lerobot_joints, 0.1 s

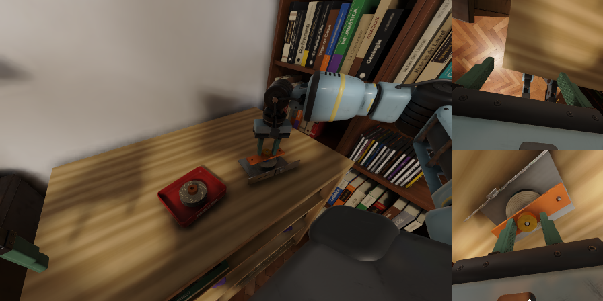R joints 142 69 -112 100 -85 84 63, 501 -429 65, 1 0 -100, 55 83 0, 42. L joints 135 47 -86 118 -76 97 -107, 441 193 159, 0 0 -100, 0 -100 0, 110. Torso joints 313. Base. Head -35 40. Camera 213 -49 444, 63 -44 -64, -57 -82 0
{"right_j1.pos": 141.7, "right_j2.pos": 69.4, "right_j3.pos": -112.2, "right_j4.pos": 100.2, "right_j5.pos": -84.6, "right_j6.pos": 83.8, "right_j7.pos": 62.8, "right_grip.pos": 38, "left_j1.pos": 135.1, "left_j2.pos": 46.9, "left_j3.pos": -85.8, "left_j4.pos": 118.4, "left_j5.pos": -76.5, "left_j6.pos": 97.4, "left_j7.pos": -107.3, "left_grip.pos": 100, "t1.pos": 313.2, "forward.pos": 0.0, "left.pos": 0.0, "turn_left.pos": 0.0, "pan.pos": -35.0, "tilt.pos": 39.5}

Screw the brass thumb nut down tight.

{"right_j1.pos": 140.9, "right_j2.pos": 69.7, "right_j3.pos": -111.2, "right_j4.pos": 100.4, "right_j5.pos": -84.9, "right_j6.pos": 83.9, "right_j7.pos": 35.3, "right_grip.pos": 38, "left_j1.pos": 135.2, "left_j2.pos": 46.9, "left_j3.pos": -85.8, "left_j4.pos": 118.4, "left_j5.pos": -76.5, "left_j6.pos": 97.4, "left_j7.pos": -107.3, "left_grip.pos": 100, "t1.pos": 313.2, "forward.pos": 0.0, "left.pos": 0.1, "turn_left.pos": 0.0, "pan.pos": -34.9, "tilt.pos": 39.6}
